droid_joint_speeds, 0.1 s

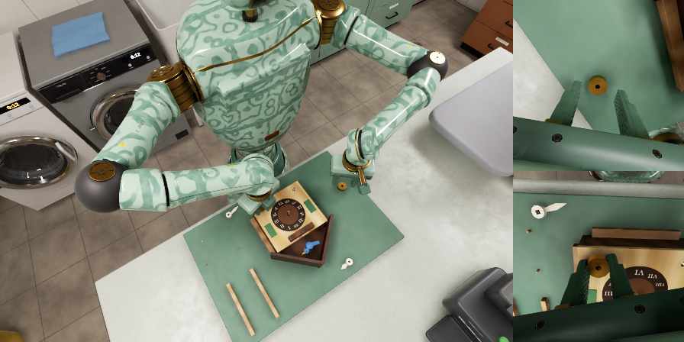R joints 118 43 -122 128 -110 79 -137, 371 -177 89, 0 0 -100, -26 97 0, 25. L joints 89 28 -93 108 -131 104 8, 430 86 62, 0 0 -100, -64 -77 0, 45. Torso joints 335. Base. Camera 616 -284 808, -43 19 -88, 52 85 -7

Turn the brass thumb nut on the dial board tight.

[-0.20, 0.09, 0.24, 0.00, -0.16, 0.22, 2.06, 1.00, 0.00, 0.00, 0.00, 0.00, 0.00, 0.00, 0.00, 0.59, 0.000, 0.000, 0.000, 0.00]
